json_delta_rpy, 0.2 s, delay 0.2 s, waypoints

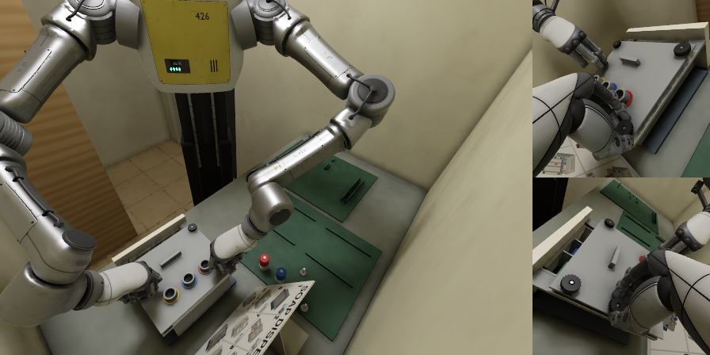R 629 -164 133, 0 -2 -100, -50 86 -1, 17, tips 16 34 134, 26 69 135, 7 67 135, -11 43 65. L 582 52 131, 1 1 -100, -20 98 1, 18, tips 16 -33 134, 26 -68 135, 6 -66 135, -11 -44 64. Base. Camera 923 49 752, -72 18 -67, 19 98 6

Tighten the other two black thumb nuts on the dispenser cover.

{"right": {"position": {"x": -1.1, "y": -2.3, "z": 0.1}, "rotation": {"roll": 0.3, "pitch": -0.5, "yaw": -36.0}, "grip": 0.03, "thumb": {"thumb_x": 0.9, "thumb_y": 16.8, "thumb_z": -5.4}, "index": {"index_x": -2.0, "index_y": -8.0, "index_z": -2.6}, "middle": {"middle_x": -0.5, "middle_y": -9.7, "middle_z": -3.9}, "ring": {"ring_x": 0.0, "ring_y": 1.1, "ring_z": -3.0}}, "left": {"position": {"x": -0.2, "y": 1.0, "z": 0.1}, "rotation": {"roll": -0.2, "pitch": 0.6, "yaw": -35.4}, "grip": 0.02, "thumb": {"thumb_x": 0.9, "thumb_y": -15.1, "thumb_z": -4.6}, "index": {"index_x": -1.5, "index_y": 9.7, "index_z": -2.7}, "middle": {"middle_x": 0.0, "middle_y": 6.1, "middle_z": -2.2}, "ring": {"ring_x": 0.0, "ring_y": -1.0, "ring_z": -3.0}}, "base": {"forward": 0.0, "left": 0.0, "turn_left": -0.1}}
